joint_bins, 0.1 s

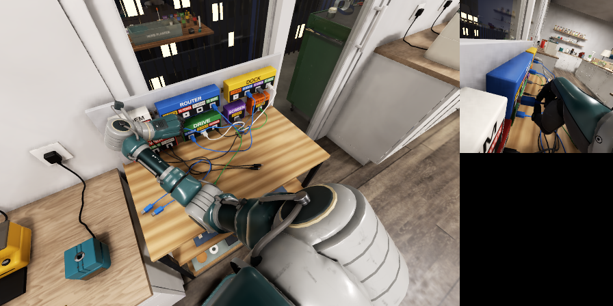R joints 36 -1 -10 76 -63 -110 102, 602 -287 172, 26 -47 -85, -38 -85 36, 0, tips 16 42 105, 19 52 107, 6 45 63, -10 43 56, -22 42 50. Torso joints 757. Base. Head -46 52. Camera 104 -57 672, 43 -44 -78, -72 -70 0

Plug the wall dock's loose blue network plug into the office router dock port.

130 128 128 125 128 129 129 0 128 128 128 128 128 128 128 128 128 128 128 128 128 128 128 128 128 128 128 128 128
